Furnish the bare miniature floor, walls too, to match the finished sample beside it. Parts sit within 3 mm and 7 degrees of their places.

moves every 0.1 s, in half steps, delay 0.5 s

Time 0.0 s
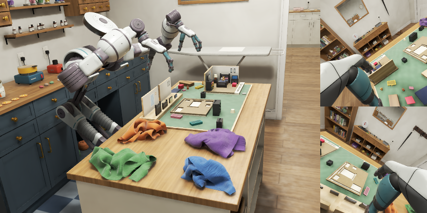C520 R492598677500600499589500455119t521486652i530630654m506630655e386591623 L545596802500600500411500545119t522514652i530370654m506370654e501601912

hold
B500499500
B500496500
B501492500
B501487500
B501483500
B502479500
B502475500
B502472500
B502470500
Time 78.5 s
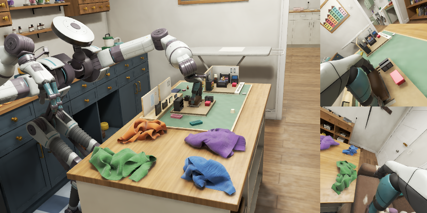C520 R385593534501600500567499426119t521486652i530630654m506630655e270599569 L543652695493599508461505408095t521500654i534385655m509385655e497572769

L497510506492500493500
L497510506492500493500e497498524
L497512506493500495500e497496520
L497512506e498500517
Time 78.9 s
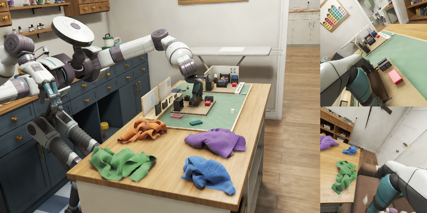C520 R385593534501600500567499426119t521486652i530630654m506630655e270599569 L543653693494600507461504408095t521500654i534385655m509385655e497572768

hold
hold
hold
L501498502504500503500
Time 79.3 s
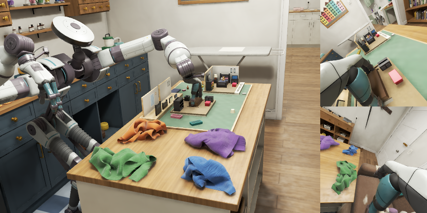C520 R384593534501600500567499426119t521486652i530630654m506630655e270599568 L543654694499600500461500408095t521500654i534385655m509385655e497572773

L503486501505500504500
L504478495512500509500
L503478494519498514500e496476447
L502486495517498514500e495472446
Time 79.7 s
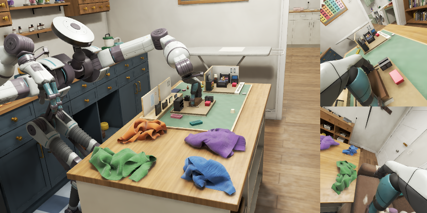C520 R384593534501600500567499426119t521486652i530630654m506630655e270599568 L542654695501600498461498408095t522500654i534385655m509385655e497572775

L503490496509498509500e495478466
L502494499e497486481
L501496502503500501500e498494492
hold
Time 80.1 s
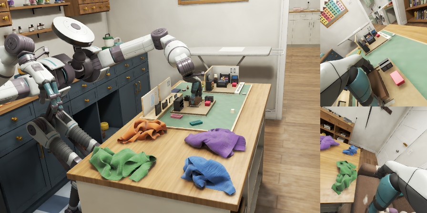C520 R385593534501600499567499426119t521486652i530630654m506630655e270599568 L543652695497600502461501408095t521500654i533385655m509385655e497571773

hold
hold
hold
L500510500
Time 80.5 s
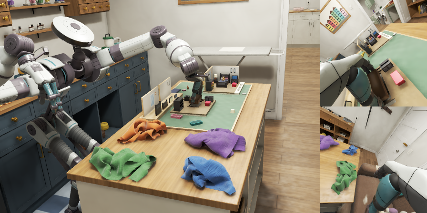C520 R385593534501600500567499426119t521486652i530630654m506630655e270599568 L543649694490599510462506408095t521500654i533385655m509385655e496566765

L501518502
L501518502
L502512499
L502506495
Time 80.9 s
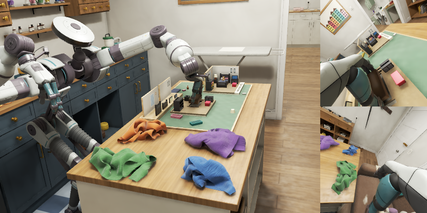C520 R385593534501600500567499426119t521486652i530630654m506630655e270599568 L543649694490599511462506408095t521500654i533385655m509385655e496566764

L502502492
L502502495496500497500
L500508500493500495500
L498510505492500493500
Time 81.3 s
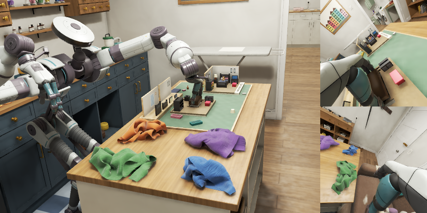C520 R385593534501600500567499426119t521486652i530630654m506630655e270599568 L543652695490599511462506408095t521500654i533385655m509385655e496568764

L497510506492500493500
L497510506492500493500t503482501i500508500m499508499
L497512506493500495500
L497512506
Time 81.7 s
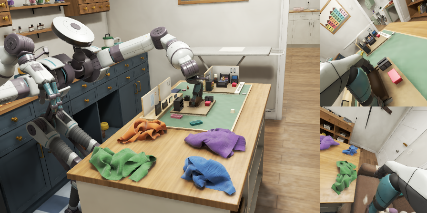C520 R384593534501600500567499426119t521486652i530630654m506630655e270599568 L543653693491599510462506408095t521500654i533385655m509385655e497569764

hold
hold
Lt499482501
L502504499503500501500
